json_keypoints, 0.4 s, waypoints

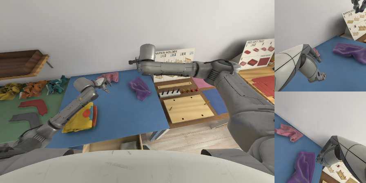R 650 -9 1044, 3 0 -100, 98 19 3, 0, tips 17 44 134, 18 57 136, 7 47 74, -11 45 66. L 585 226 911, 6 -33 -94, -99 6 -8, 25, tips 14 -22 134, 16 -80 136, 7 -47 81, -11 -44 72. Base. Head 0 54. Camera 129 3 1500, 58 0 -81, 0 -100 0
{"right": {"points": [645.8, -9.3, 1164.4, 640.2, -10.8, 1044.1, 659.8, -6.9, 1044.8], "thumb": [17.4, 43.9, 134.1], "index": [18.0, 57.2, 135.7], "middle": [6.5, 47.1, 74.0], "ring": [-10.6, 44.5, 65.8]}, "left": {"points": [577.8, 265.8, 1024.3, 562.5, 227.3, 909.5, 607.5, 224.6, 913.3], "thumb": [13.9, -21.8, 134.0], "index": [16.3, -79.6, 135.7], "middle": [6.7, -47.0, 80.5], "ring": [-11.1, -43.6, 71.7]}, "base": [0.0, 0.0, 0.000], "head": [0.001, 0.943]}

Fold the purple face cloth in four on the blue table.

{"right": {"points": [643.5, -58.4, 1153.8, 634.8, -61.1, 1033.6, 655.7, -53.9, 1034.0], "thumb": [15.9, 35.5, 134.1], "index": [16.8, 65.2, 135.7], "middle": [6.5, 47.1, 79.7], "ring": [-10.6, 43.6, 70.4]}, "left": {"points": [561.3, 188.1, 1019.4, 545.2, 160.8, 901.7, 587.7, 152.3, 905.9], "thumb": [13.8, -22.7, 134.0], "index": [16.4, -78.9, 135.4], "middle": [6.6, -47.0, 79.6], "ring": [-11.0, -43.6, 71.9]}, "base": [0.1, 0.0, 0.000]}
